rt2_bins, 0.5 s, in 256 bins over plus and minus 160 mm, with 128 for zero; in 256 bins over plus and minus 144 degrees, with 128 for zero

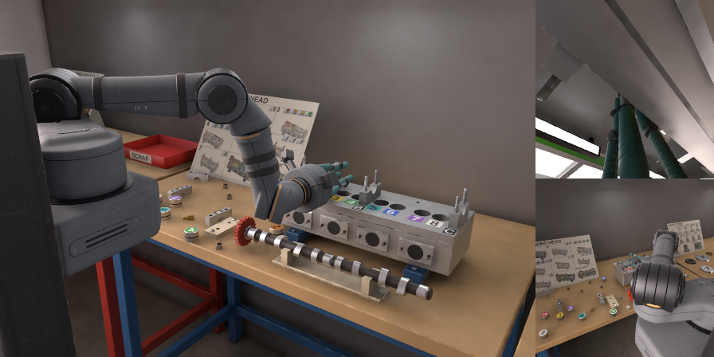R 683 -126 969, 100 0 -7, -7 2 -100, 25. Base. Camera -318 -641 1359, 75 56 -34, 60 -80 0

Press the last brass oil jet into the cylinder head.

0 101 181 171 128 152 142 200 128 128 128
